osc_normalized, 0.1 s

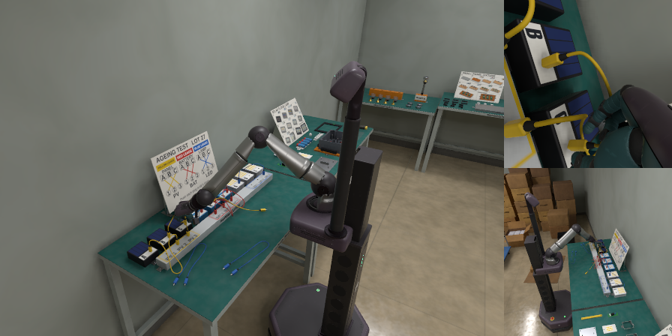R 628 304 69, 26 -34 -91, 87 50 6, 13, tips 15 27 124, 15 67 125, 7 44 74, -10 41 65, -21 39 59. Base. Camera -325 1212 1040, 47 -75 -47, -85 -53 0

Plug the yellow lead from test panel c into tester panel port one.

[-0.018, 0.026, 0.028, 0.000, 0.000, 0.000, 0.73, 0.000, 0.000, 0.000, 0.000, 0.000, 0.000, 0.000, 0.000, 0.000, 0.000, 0.000, 0.000, -0.002, -0.001, 0.006, 0.000, 0.000, 0.000]
